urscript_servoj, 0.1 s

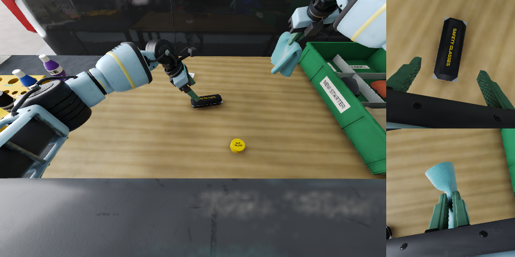R joints 115 36 -79 55 -111 78 17, 728 -382 251, 45 -13 -88, 0 -99 14, 8. L joints 97 15 -76 63 -88 65 -38, 623 -5 100, 9 -54 -84, -98 -17 1, 93. Torso joints 441. Base. Head 0 58. Camera 164 0 518, 53 0 -85, 0 -100 0
servoj([2.0138, 0.6301, -1.3741, 0.9640, -1.9450, 1.3688, 0.2930]) # right
rq_move(235) # right
servoj([1.6983, 0.2616, -1.3329, 1.1069, -1.5315, 1.1301, -0.6578]) # left
rq_move(39) # left
set_torso([0.441])
set_base([0.000, 0.000, 0.0000])
set_head([0.0020, 1.0100])

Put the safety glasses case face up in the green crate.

servoj([2.0141, 0.6303, -1.3746, 0.9647, -1.9459, 1.3690, 0.2923]) # right
rq_move(244) # right
